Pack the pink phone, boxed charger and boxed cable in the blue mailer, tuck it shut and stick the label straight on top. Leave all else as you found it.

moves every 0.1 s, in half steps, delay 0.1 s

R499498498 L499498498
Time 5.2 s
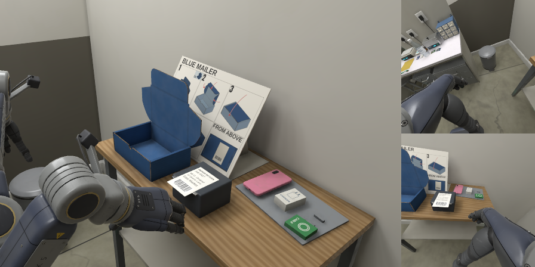C528 R479611379484588544594500534096t515488623i521606624m504606625r487607622l472604602e422629328 L386616442524597505581483444096t515512623i521394624m504394625r487393622l472396602e416604362

R499494498 L499494498
R499482498e500482500 L499482498e500482500
R499464498e499464498 L497464499e500464500
R497452499e502454503 L497452499e501454502
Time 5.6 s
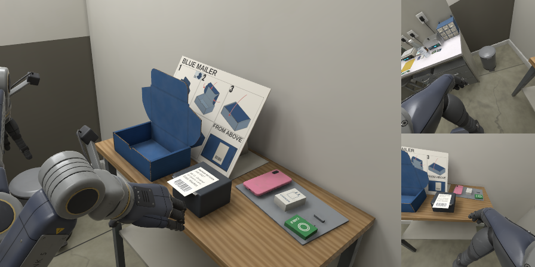C528 R479608379484588544594500534096t515488623i521606624m504606625r487607622l472604602e422628329 L386613442524597505581483444096t515512623i521394624m504394625r487393622l472396602e416602362

R497448499e502452512 L498448497e503454505
R499454498e502456508 L499454498e502458503
R499460498e500460500 L500460500e500460500
R499464498e499464494 L499464498e498462497
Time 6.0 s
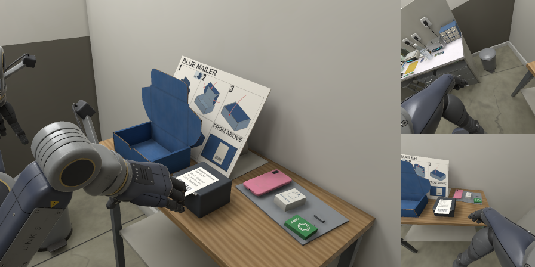C528 R479598379484588544594500534096t515488623i521606624m504606625r487607622l472604602e422617330 L386603442524597505581483444096t515512623i521394624m504394625r487393622l472396602e417592363

R499476498e498472485 L499476498e494472494
hold
hold
hold
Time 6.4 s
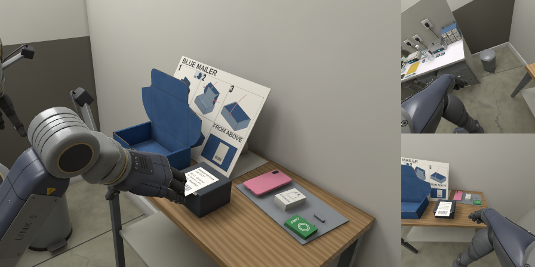C528 R479594379484588544594500534096t515488623i521606624m504606625r487607622l472604602e422612328 L386599442524597505581483444096t515512623i521394624m504394625r487393622l472396602e416586362

hold
hold
B501501500
B506506499
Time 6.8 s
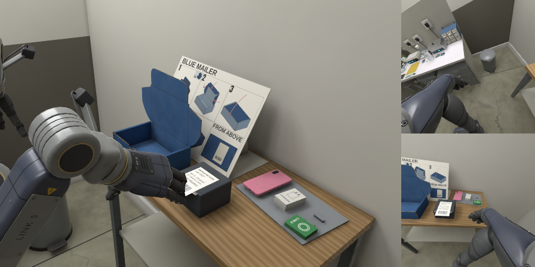C528 R479594379484588544594500534096t515488623i521606624m504606625r487607622l472604602e422612328 L386599442524597505581483444096t515512623i521394624m504394625r487393622l472396602e416586362

B514513497
R499500505 B521521495
L498504508 B528529494
B535535493
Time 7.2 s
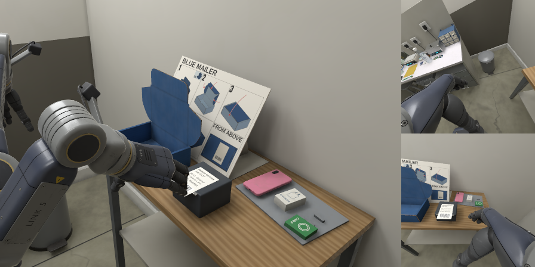C528 R480594387484588545594500533096t515488623i521606624m504606625r487607622l472604602e422612335 L388598451524597505581483443096t515512623i521394624m504394625r487393622l472396602e416586369

B540539492
B542542491
B544544491
B546545490
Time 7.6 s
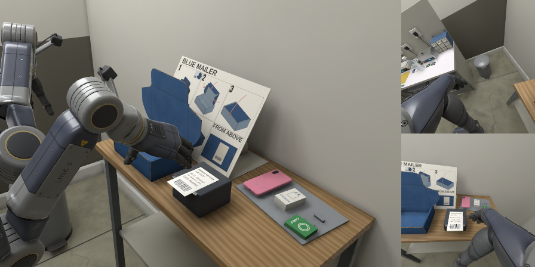C528 R482594411485588545595500531096t515488623i521606624m504606625r487607622l472604602e422612358 L391599477524597504579483441096t515512623i521394624m504394625r487393622l472396602e418586393

B545544490
B543542491
B540539492
B535535493
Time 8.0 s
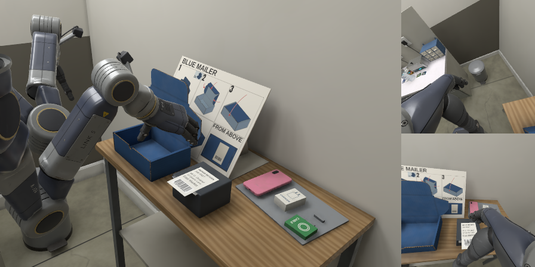C528 R485594436487588545596500528096t515488623i521606624m504606625r487607622l472604602e424612385 L396599505524597503577482439096t515512623i521394624m504394625r487393622l472396602e420586420

B529529494
B522522495
B514514497
B507507499
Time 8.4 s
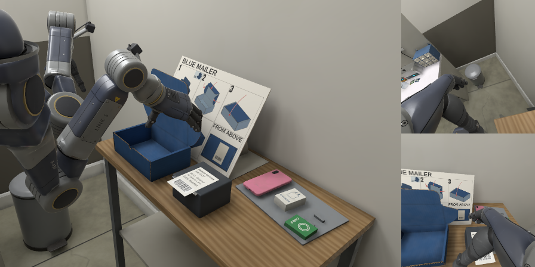C528 R487594452487588545596500526096t515488623i521606624m504606625r487607622l472604602e426612405 L400599522524597502576482438096t515512623i521394624m504394625r487393622l472396602e423586439

hold
hold
hold
hold
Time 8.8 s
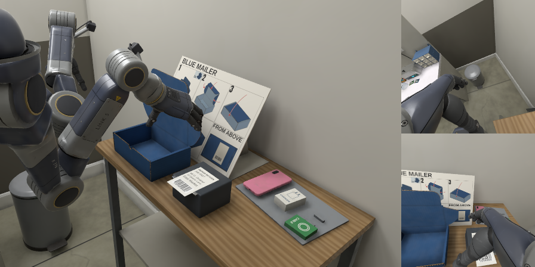C528 R487593451488588546597500526096t515488623i521606624m504606625r487607622l472604602e426612405 L400598522524597503576483438096t515512623i521394624m504394625r487393622l472396602e423586440

hold
hold
hold
hold
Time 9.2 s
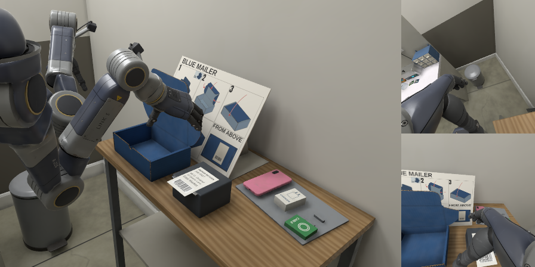C528 R487594452487588545597500526096t515488623i521606624m504606625r487607622l472604602e426612405 L400599522524597503576483438096t515512623i521394624m504394625r487393622l472396602e423586440

E496501
E476506
E446513
E415520
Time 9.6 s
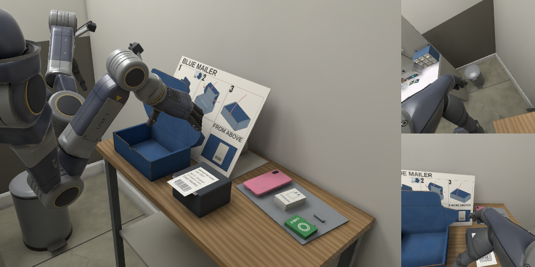C528 R487594451487588545597500526096t515488623i521606624m504606625r487607622l472604602e426612405 L400599522524597503576483438096t515512623i521394624m504394625r487393622l472396602e423586440

E398524
E399524
E420519
E452511
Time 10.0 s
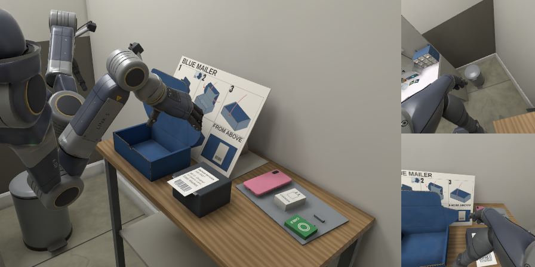C528 R487594451487588545597500526096t515488623i521606624m504606625r487607622l472604602e426612405 L400599522524597503576483438096t515512623i521394624m504394625r487393622l472396602e423586440

hold
hold
hold
hold
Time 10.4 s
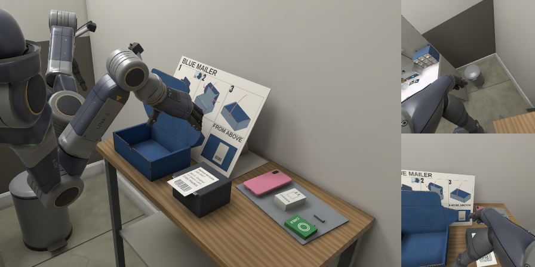C528 R487594451487588545597500526096t515488623i521606624m504606625r487607622l472604602e426612405 L400599522524597503576483438096t515512623i521394624m504394625r487393622l472396602e423586440

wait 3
Li499500500m500510500r500504501
Li497500500m500534493r500524499l501512505
Li495500500m501555471r501558481l505543504
Li495500500m502549457r502559455l507563480
Lm502526462r503537450l505550456
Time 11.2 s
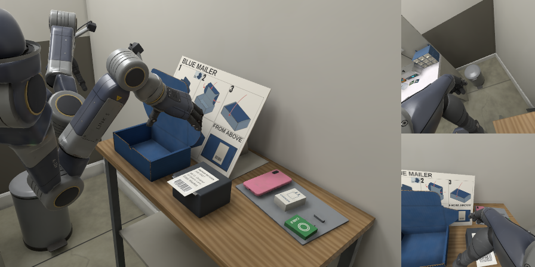C528 R487594451487588545597500526096t515488623i521606624m504606625r487607622l472604602e426612405 L400599522524597503576483438079t515512623i517395624m505441608r488438613l475426609e423586440

Lm501508480l503522458
Lm500502493r501501489
Lm500500495l500498493
Lm500500496r500500498l500499496
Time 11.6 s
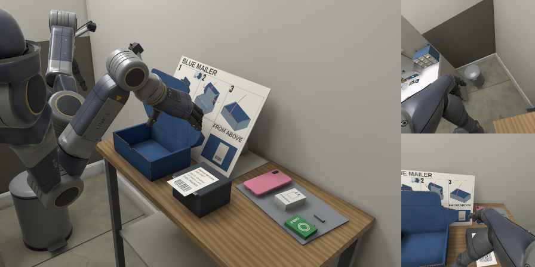C528 R487594451487588545597500526096t515488623i521606624m504606625r487607622l472604602e426612405 L400599522524597503576483438071t515512623i515395624m506457579r490460570l479462564e423586440

Lr500500496l500499497
L500498500
L499498504501504498500
L499498508501508498500e499506514
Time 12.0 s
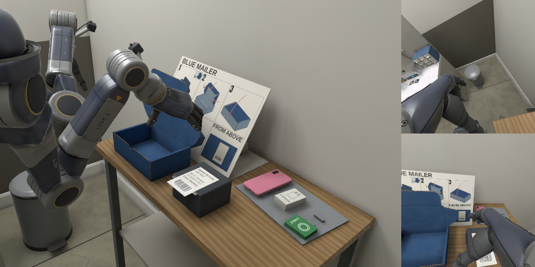C528 R487594451487588545597500526096t515488623i521606624m504606625r487607622l472604602e426612405 L400599522524597503576483438072t515512623i515395624m506457575r490460567l479461560e423586440

L501496513503512499500e494512521
L501492520503516497500e496512526
L499490523505520498500e494512532
L499490525505524498500e491516535
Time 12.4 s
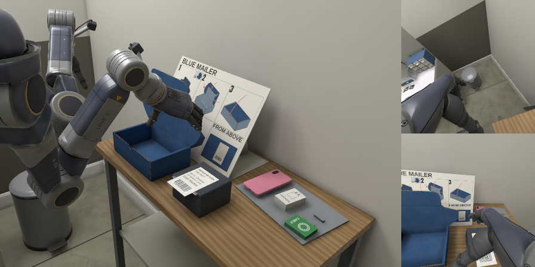C528 R487594451487588545597500526096t515488623i521606624m504606625r487607622l472604602e426612406 L401598526526597502570482431072t515512623i515395624m506457575r490460566l479461560e422588444

L500488528507528498500e488518541
L498484532511532500500e485520544
L496484533512536503500e481522548
L493482534513542505500e476522551
